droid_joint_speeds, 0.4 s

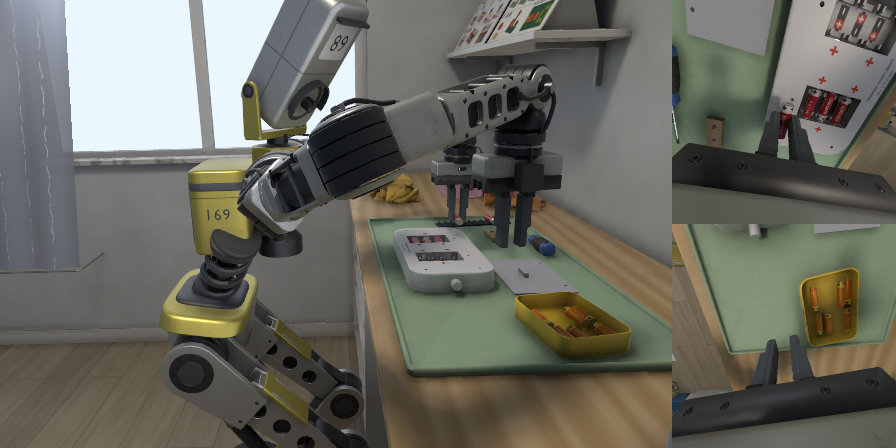R joints 136 61 -116 103 114 -100 -59, 398 -311 163, 0 0 -100, 99 13 0, 17. L joints 97 27 -80 99 99 -102 -15, 420 74 97, 0 0 -100, -100 -2 0, 13. Torso joints 232. Base. Camera 136 -999 383, 1 96 -27, 100 -2 -2

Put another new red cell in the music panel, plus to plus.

[0.00, 0.00, 0.00, 0.00, 0.00, 0.00, 0.00, 0.85, 0.08, -0.69, -0.03, -0.07, 0.07, 0.10, 0.56, 1.00, -0.002, 0.000, 0.000, 0.000]
